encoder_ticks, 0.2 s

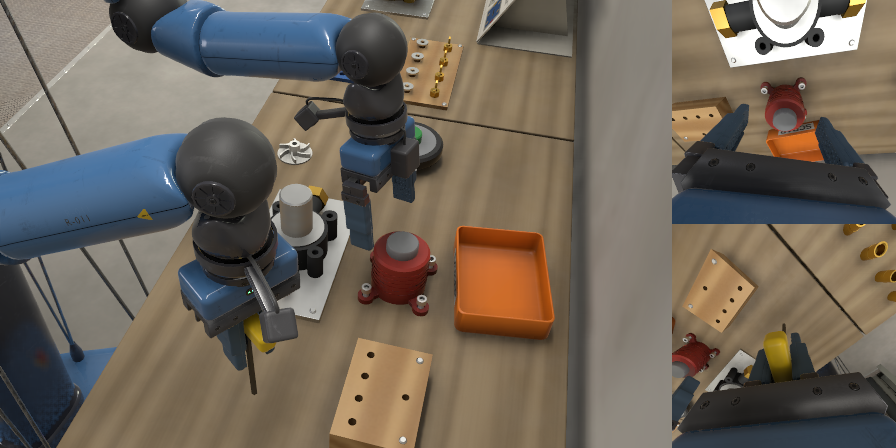R joints -12 10 103 0 -113 -137, 476 -129 158, 0 0 -100, -52 -86 0, 22. L joints -10 11 93 0 -97 -2, 530 138 120, 14 -3 -99, 21 98 0, 94. Torso joints 831. Base. Camera 692 -474 711, -25 67 -70, 93 36 2
1907,2158,3221,2048,766,495,22,1938,2178,3109,2052,948,2020,94,831,0,0,2048

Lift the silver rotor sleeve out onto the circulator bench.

1906,2157,3222,2048,766,495,0,1928,2110,3216,2053,888,2031,64,831,0,0,2048
